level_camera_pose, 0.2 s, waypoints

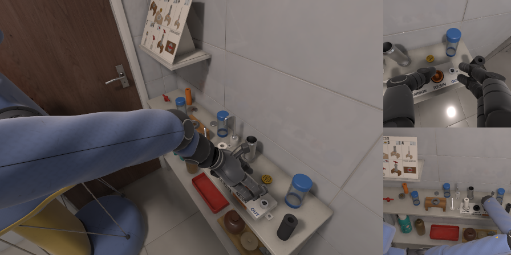R 146 541 356, 65 75 12, 18 1 -98, 50, tips 0 -37 176, 15 36 178, -15 35 178. Base. Camera 716, -6 65 76, 100 9 0
R537635339565575512518501402050t500500500i500500500m500500500 B500500500

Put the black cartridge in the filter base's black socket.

R541637325569573494491500400050
